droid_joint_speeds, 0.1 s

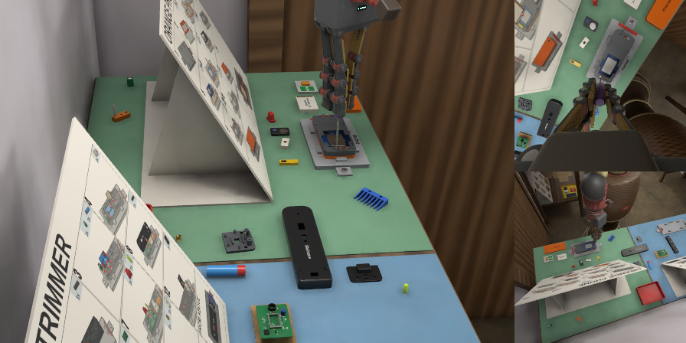R joints 45 11 33 104 1 32 28, 376 -337 916, 0 1 -100, -96 -28 0, 14. Torso joints 243. Base. Camera 839 571 1418, -29 -80 -53, -94 33 2

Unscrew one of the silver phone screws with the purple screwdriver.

[0.00, 0.00, 0.00, 0.00, 0.00, 0.00, 0.00, 0.96, 0.000, 0.000, 0.000, 0.00]
